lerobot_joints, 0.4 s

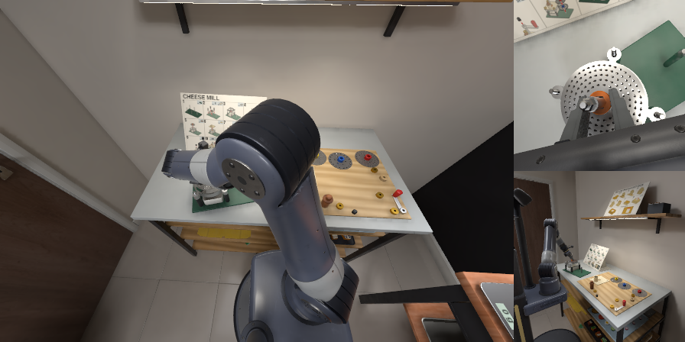R joints -57 33 88 -36 49 -97, 418 363 140, 51 -4 -86, -8 -100 0, 28. Torso joints 521. Base. Camera 16 157 679, 62 2 -78, 3 -100 0
{"j1.pos": -56.6, "j2.pos": 33.4, "j3.pos": 88.4, "j4.pos": -36.4, "j5.pos": 48.6, "j6.pos": -96.6, "grip.pos": 26, "t1.pos": 520.6, "forward.pos": 0.0, "left.pos": 0.0, "turn_left.pos": 0.0}

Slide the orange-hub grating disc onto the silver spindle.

{"j1.pos": -56.6, "j2.pos": 34.4, "j3.pos": 89.0, "j4.pos": -37.2, "j5.pos": 47.3, "j6.pos": -95.4, "grip.pos": 0, "t1.pos": 520.6, "forward.pos": 0.0, "left.pos": 0.1, "turn_left.pos": 0.0}
